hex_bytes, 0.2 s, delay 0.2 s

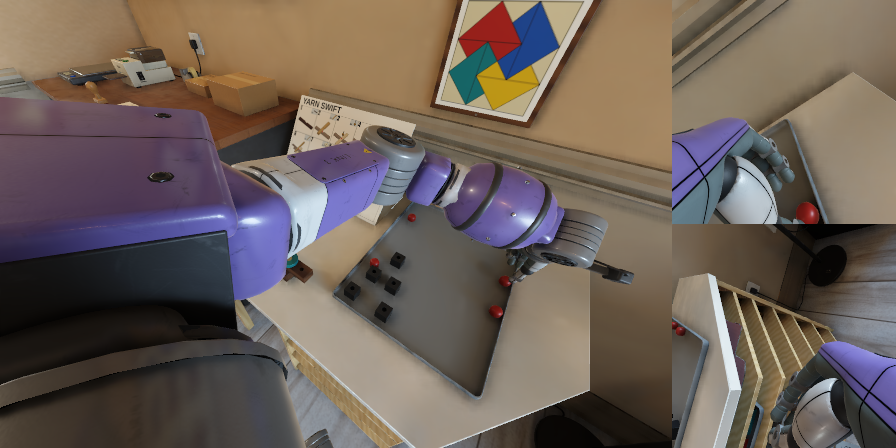R 76 500 -102, -23 15 96, 74 66 8, 4, tips 15 37 125, 21 56 125, 4 56 125, -12 57 122. L 409 451 316, 0 100 0, -54 0 -84, 36, tips 15 -22 125, 24 -73 126, 7 -72 125, -10 -40 66. Base. Head 63 44. Camera 512, 0 70 72, 100 0 0

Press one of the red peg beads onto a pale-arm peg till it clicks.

800800800800800800F598008008008008008008008008008008008007FD7FF9087FD802797A797FF7E37FF800826800800826800800800800800800800800800
